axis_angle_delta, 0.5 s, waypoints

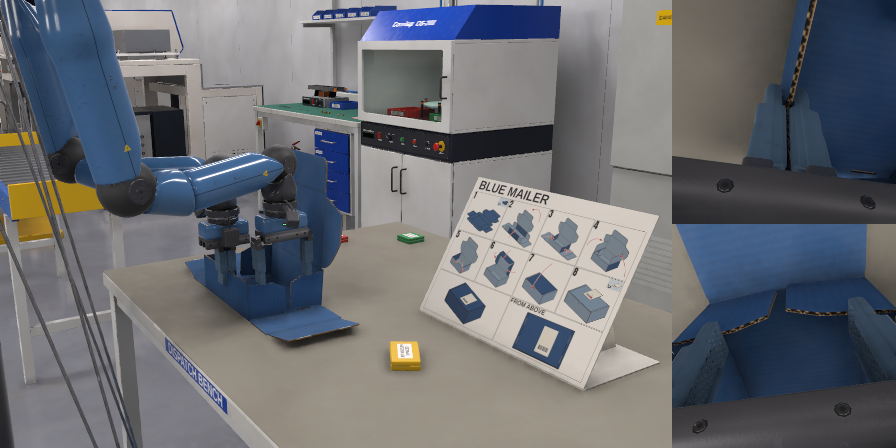R 459 -128 889, 2 -1 -100, -100 0 -2, 93. L 380 -13 861, 1 -1 -100, 100 0 1, 6. Base. Camera -146 -1398 1342, 48 84 -24, 87 -50 -1

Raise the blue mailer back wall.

right position: 0.2 -0.1 -1.0; rotation: 0.31 0.95 0.00 1.1; gripper: 8.0
left position: 0.2 0.5 1.3; rotation: 0.10 -0.31 0.95 1.7; gripper: 2.2
base: 0.0 0.0 0.0
